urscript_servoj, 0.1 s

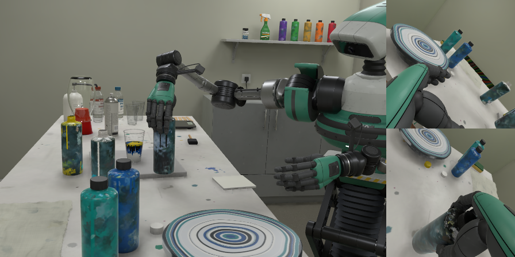R joints 142 104 -112 99 101 -82 -27, 401 -503 184, -1 0 -100, 90 43 -1, 58, tips 15 12 124, 21 84 125, 4 86 125, -13 80 121, -28 81 109. L joints 47 36 -75 131 -15 -45 148, 391 -133 130, 13 -98 -17, -99 -13 1, 96, tips 15 11 123, 21 -105 124, 4 -105 125, -13 -106 122, -28 -103 103. Torso joints 266. Camera 1379 197 433, -83 -52 -20, -53 85 3
servoj([2.4745, 1.8117, -1.9495, 1.7351, 1.7542, -1.4317, -0.4631]) # right
rq_move(102) # right
set_thumb([0.015, 0.012, 0.124]) # right
set_index([0.021, 0.084, 0.125]) # right
set_middle([0.004, 0.086, 0.125]) # right
set_ring([-0.013, 0.080, 0.121]) # right
set_little([-0.028, 0.081, 0.109]) # right
servoj([0.8178, 0.6207, -1.3026, 2.2801, -0.2618, -0.7790, 2.5813]) # left
rq_move(0) # left
set_thumb([0.015, 0.011, 0.123]) # left
set_index([0.021, -0.105, 0.124]) # left
set_middle([0.004, -0.105, 0.125]) # left
set_ring([-0.013, -0.106, 0.122]) # left
set_little([-0.028, -0.103, 0.103]) # left
set_torso([0.266])

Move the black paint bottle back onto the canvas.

servoj([2.4645, 1.8320, -1.9714, 1.6981, 1.7444, -1.4057, -0.5100]) # right
rq_move(142) # right
set_thumb([0.015, 0.034, 0.120]) # right
set_index([0.020, 0.071, 0.124]) # right
set_middle([0.004, 0.078, 0.124]) # right
set_ring([-0.012, 0.078, 0.121]) # right
set_little([-0.028, 0.082, 0.109]) # right
servoj([0.8193, 0.6227, -1.3013, 2.2852, -0.2599, -0.7817, 2.5803]) # left
set_index([0.022, -0.104, 0.124]) # left
set_middle([0.004, -0.106, 0.125]) # left
set_torso([0.265])
